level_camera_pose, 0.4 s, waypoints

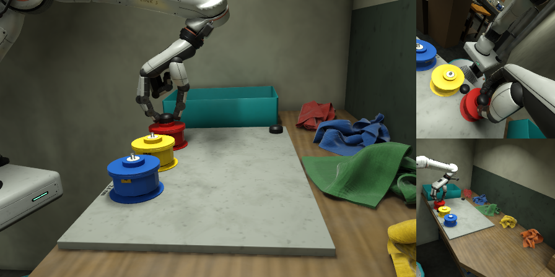R -122 193 838, 0 100 -1, -100 0 -4, 31, tips 20 39 176, 34 91 178, 9 92 178, -14 60 80, -31 59 73. Base. Camera 1095, -2 30 95, 100 5 0
R469548460500600499400500496031t500500500i500500500m500500500r500500500l500500500 B500500500

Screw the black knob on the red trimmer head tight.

R469548459500600500409499541036t500497500i500503500m500503500r501499501l500499501
